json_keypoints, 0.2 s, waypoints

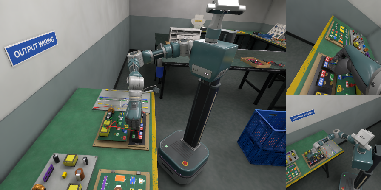R 598 36 880, -5 13 -99, 74 67 5, 0, tips 15 38 124, 16 55 125, 6 43 71, -10 40 63, -21 39 57. Base. Camera 942 457 1425, -55 -64 -54, -78 62 5
{"arm": {"points": [603.7, 20.1, 998.5, 590.7, 29.3, 879.2, 605.6, 42.7, 880.3], "thumb": [15.0, 38.2, 124.3], "index": [16.2, 54.8, 125.2], "middle": [6.1, 43.4, 71.5], "ring": [-9.5, 40.4, 63.0], "little": [-21.1, 38.9, 57.1]}, "base": [0.0, 0.0, 0.000]}

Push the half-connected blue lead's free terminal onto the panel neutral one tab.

{"arm": {"points": [605.0, 20.9, 995.1, 591.8, 30.0, 875.8, 606.6, 43.4, 876.8], "thumb": [16.0, 48.7, 121.2], "index": [18.2, 45.3, 122.1], "middle": [6.1, 43.5, 68.4], "ring": [-9.5, 40.4, 61.0], "little": [-20.5, 39.4, 55.5]}}
